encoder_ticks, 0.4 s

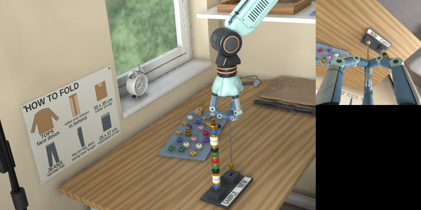R joints -48 18 110 -8 47 -40, 297 330 238, 0 0 -100, -5 100 0, 1, tips 0 -10 132, 7 4 132, -7 3 132. Torso joints 283. Base. Camera -259 1373 817, 57 -72 -40, -80 -59 -10
1507,2256,3300,1960,2585,1591,1,0,-10,132,7,4,132,-7,3,132,283,0,0,2048

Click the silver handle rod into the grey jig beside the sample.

1505,2272,3303,1957,2565,1597,0,0,-5,129,-1,-1,126,2,0,126,283,0,0,2048
